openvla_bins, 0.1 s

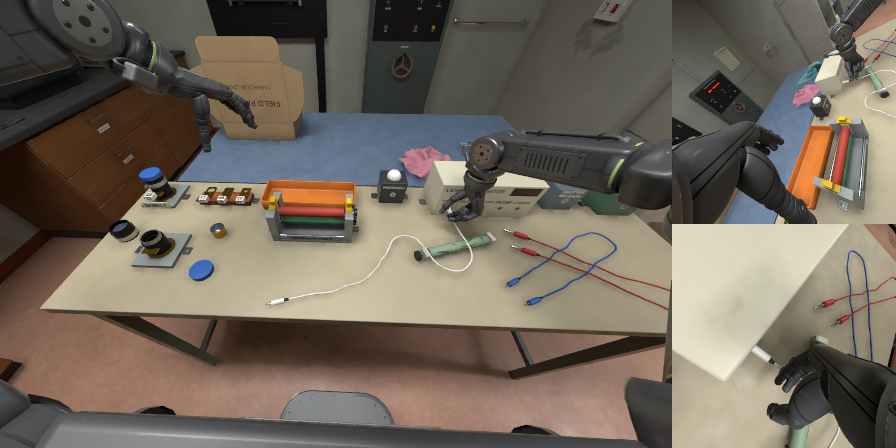R 310 -29 621, -57 50 66, 81 47 34, 22, tips 12 22 104, 20 57 106, 5 56 105, -8 34 54, -18 32 50. L -197 -167 418, 8 63 77, -65 62 -44, 81, tips 13 10 103, 18 -89 104, 3 -90 105, -11 -90 102, -24 -88 86. Base. Camera 520, 0 -66 -75

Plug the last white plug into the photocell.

110 131 120 129 116 111 68 128 128 128 128 128 128 128 129 128 128 128 129 128 128 128 128 128 128 128 128 128 255 128 128 128 128 128 128 128 128 128 128 128 128 128 128 128 128 128 128
